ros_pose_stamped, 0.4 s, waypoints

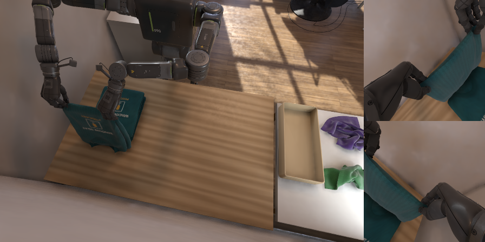R 568 -341 321, 17 3 -99, 97 18 17, 0, tips 16 36 125, 20 52 126, 3 51 126, -13 47 122, -28 49 109. L 566 -124 313, 17 -5 -98, -94 29 -17, 3, tips 17 -33 125, 22 -52 126, 5 -52 127, -13 -47 122, -27 -49 110. Base. Camera 840 287 1070, -39 -11 -92, -24 97 -1
right_pose: {position: {x: 0.5685, y: -0.3408, z: 0.3209}, orientation: {x: 0.637, y: 0.766, z: 0.066, w: 0.054}}
right_gripper: {position: 0.0004}
right_thumb: {thumb_x: 0.0155, thumb_y: 0.0358, thumb_z: 0.1248}
right_index: {index_x: 0.0205, index_y: 0.0518, index_z: 0.1260}
right_middle: {middle_x: 0.0034, middle_y: 0.0506, middle_z: 0.1263}
right_ring: {ring_x: -0.0127, ring_y: 0.0467, ring_z: 0.1218}
right_little: {little_x: -0.0277, little_y: 0.0485, little_z: 0.1095}
left_pose: {position: {x: 0.5657, y: -0.1237, z: 0.3128}, orientation: {x: -0.591, y: 0.802, z: -0.070, w: 0.051}}
left_gripper: {position: 0.0034}
left_thumb: {thumb_x: 0.0171, thumb_y: -0.0334, thumb_z: 0.1253}
left_index: {index_x: 0.0220, index_y: -0.0520, index_z: 0.1262}
left_middle: {middle_x: 0.0046, middle_y: -0.0515, middle_z: 0.1273}
left_ring: {ring_x: -0.0127, ring_y: -0.0472, ring_z: 0.1216}
left_little: {little_x: -0.0272, little_y: -0.0493, little_z: 0.1096}
base: {forward: 0.0000, left: 0.0000, turn_left: 0.000}

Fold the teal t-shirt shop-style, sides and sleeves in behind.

right_pose: {position: {x: 0.5196, y: -0.3422, z: 0.2888}, orientation: {x: 0.631, y: 0.771, z: 0.063, w: 0.051}}
right_gripper: {position: 0.0000}
right_thumb: {thumb_x: 0.0198, thumb_y: 0.0747, thumb_z: 0.1048}
right_index: {index_x: 0.0190, index_y: 0.0288, index_z: 0.1151}
right_middle: {middle_x: 0.0051, middle_y: 0.0382, middle_z: 0.1196}
right_ring: {ring_x: -0.0127, ring_y: 0.0475, ring_z: 0.1218}
right_little: {little_x: -0.0276, little_y: 0.0485, little_z: 0.1095}
left_pose: {position: {x: 0.5182, y: -0.1260, z: 0.2811}, orientation: {x: -0.598, y: 0.798, z: -0.065, w: 0.048}}
left_gripper: {position: 0.0000}
left_thumb: {thumb_x: 0.0200, thumb_y: -0.0743, thumb_z: 0.1052}
left_index: {index_x: 0.0180, index_y: -0.0277, index_z: 0.1138}
left_middle: {middle_x: 0.0051, middle_y: -0.0370, middle_z: 0.1197}
left_ring: {ring_x: -0.0127, ring_y: -0.0479, ring_z: 0.1216}
left_little: {little_x: -0.0271, little_y: -0.0493, little_z: 0.1095}
base: {forward: -0.0002, left: -0.0001, turn_left: 0.000}
